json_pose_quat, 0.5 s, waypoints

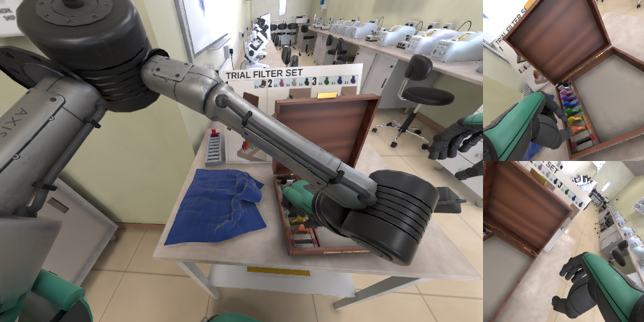R 519 -295 180, 1 1 -100, 97 25 1, 40, tips 15 19 124, 21 74 125, 4 74 125, -12 75 122, -28 77 109. L 384 -39 86, -3 2 -100, -92 -40 1, 2, tips 15 -34 124, 16 -59 126, 6 -43 74, -10 -40 66, -21 -40 58. Base. Head 17 31. Camera 179 26 425, 70 25 -67, 28 -96 -6
{"right": {"position": [0.519, -0.295, 0.180], "rotation": [0.003, 0.614, 0.789, 0.006], "gripper": 0.040, "thumb": [0.015, 0.019, 0.124], "index": [0.021, 0.074, 0.125], "middle": [0.004, 0.074, 0.125], "ring": [-0.012, 0.075, 0.122], "little": [-0.028, 0.077, 0.109]}, "left": {"position": [0.384, -0.039, 0.086], "rotation": [0.003, -0.837, 0.547, 0.018], "gripper": 0.002, "thumb": [0.015, -0.034, 0.124], "index": [0.016, -0.059, 0.126], "middle": [0.006, -0.043, 0.074], "ring": [-0.010, -0.040, 0.066], "little": [-0.021, -0.040, 0.058]}, "base": [0.000, 0.000, 0.000], "head": [0.294, 0.534]}

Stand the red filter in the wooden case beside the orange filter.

{"right": {"position": [0.519, -0.294, 0.180], "middle": [0.004, 0.075, 0.125]}, "left": {"position": [0.488, 0.129, 0.101], "rotation": [0.003, -0.826, 0.563, 0.008], "index": [0.016, -0.060, 0.126], "middle": [0.006, -0.043, 0.073], "ring": [-0.010, -0.041, 0.065], "little": [-0.021, -0.039, 0.059]}, "head": [0.292, 0.535]}
